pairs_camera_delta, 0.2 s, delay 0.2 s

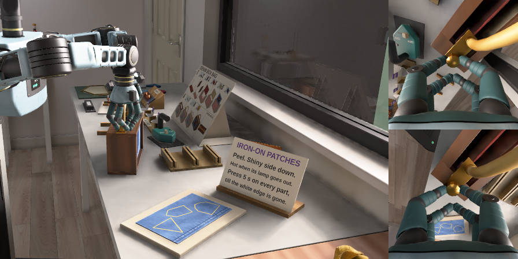R -215 -9 1382, -3 95 32, 72 -20 66, 17, tips 18 -17 130, 19 16 130, -19 6 126, -19 -6 126. L -243 -86 1612, -4 95 32, -73 19 -66, 17, tips 19 16 130, 19 -17 131, -19 -6 126, -19 6 126. Base. Camera 603, 3 -95 -32

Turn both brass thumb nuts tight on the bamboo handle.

R: position x=-18 y=+0 z=-4 rotation rx=-2.1 ry=+57.1 rz=+19.1 grip=-15 thumb thumb_x=+0 thumb_y=+12 thumb_z=-4 index index_x=+0 index_y=-18 index_z=-7 middle middle_x=+0 middle_y=-6 middle_z=-3 ring ring_x=+0 ring_y=+6 ring_z=-3 | L: position x=+18 y=-1 z=+3 rotation rx=-2.1 ry=+57.0 rz=+19.1 grip=-15 thumb thumb_x=-1 thumb_y=-9 thumb_z=-2 index index_x=+0 index_y=+17 index_z=-6 middle middle_x=+0 middle_y=+3 middle_z=+0 ring ring_x=+0 ring_y=-3 ring_z=+0
